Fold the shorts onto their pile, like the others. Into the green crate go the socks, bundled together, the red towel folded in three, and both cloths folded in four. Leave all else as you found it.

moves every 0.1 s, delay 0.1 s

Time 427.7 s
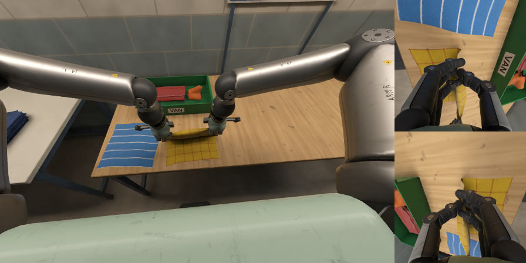C555 R517635349497595531509531405000t500497642i523500644m500513648r477501644e586537325 L460633339497595530492469595000t500502642i523500643m500487649r477500644e398531307 E495555

R502508480506500501500 L503509475506500500500
R503509481506500500500 L503510476506500501500
R502511481506500500500t500508496i500499500m500486495r500499500e489506505 L503512478506500501500e519506510
R502513482506500500500 L503514479506500501500
R502515484506500500500t500508496 L502516480506500501500
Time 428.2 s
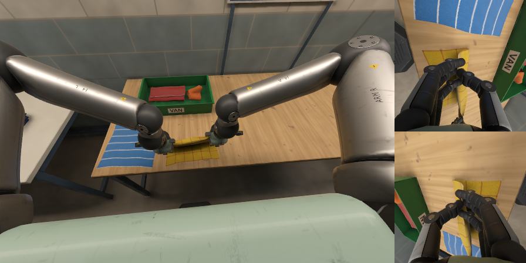C555 R518640339496591541508542409000t500498642i523500644m500513648r477500644e583540326 L462639327496591541492459591000t500502642i523500643m500487649r477500644e405534311 E495555

R502516486506500500500m500485495r500499500e481508506 L502517483506500501500e532511513
R502518487506500501500t500508496e476504507 L502520486506500500500e539508512
R501519490506500501500i500499499m500485494r500499499e477510506 L501521488506500500500e539514511
R501520492505500500500m500488495 L501522490505500501500e536515508
R501520494504500500500t500506497i500499500r500499500 L501522493505500501500e538515506
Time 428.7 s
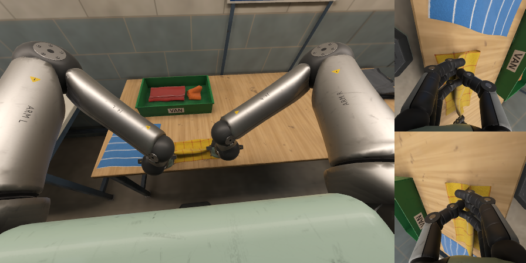C555 R519650332495586551508552415000t500500641i523499644m500510648r477499644e572545330 L463649319495586551492449585000t500501642i523500643m500487649r477500644e423540318 E495555

R500515496504500500500 L501517495e527513504
R500509497 L501510496502500500500
R500504498r500499500
Rt500506497
L500499499
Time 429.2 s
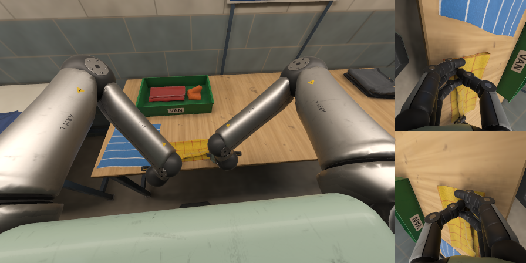C555 R519657330495583556508556417000t500501641i523498644m500511649r477498644e566552331 L463657317495583555493444583000t500501642i523500643m500487649r477500644e436547320 E495555

hold
Rm500486494
Ri500499500
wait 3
R499497500499500500500 L500497500499500500500
R499495502498500500500 L499495502498500500500
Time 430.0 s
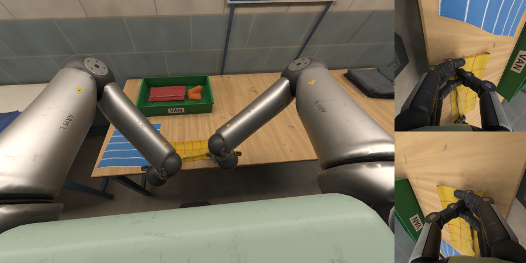C555 R520657330495583555508555417000t500501641i523497644m500511649r477498644e566552331 L464657317495583555493445583000t500501642i523500643m500487649r477500644e435546320 E495555

R500492504497500500500 L499493504497500500500
R499490505496500500500 L499490506496500499500
R499489506495500500500 L499488507495500499500
R499489506495501500500 L499489507495500499500
R499491504 L501492505497500500500
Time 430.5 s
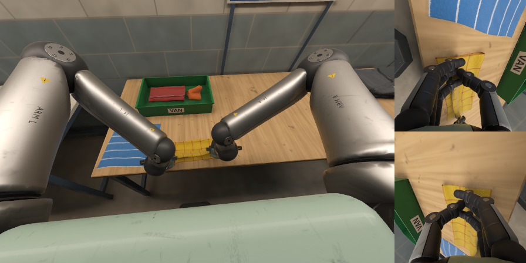C555 R519653334495587549508549413000t500501641i523497644m500511649r477498644e574547329 L463653321496587549492451587000t500501642i523500643m500487649r477500644e424540318 E495555

R499494502498500500500 L501495503498500500500e486501497
Rt500504498i500501500m500487495r500501500
Rt500497502i500504502m500492497r500504502 L499499499
R500499499t500494502i500506502m500494497r500505502
Rt500495502m500494498
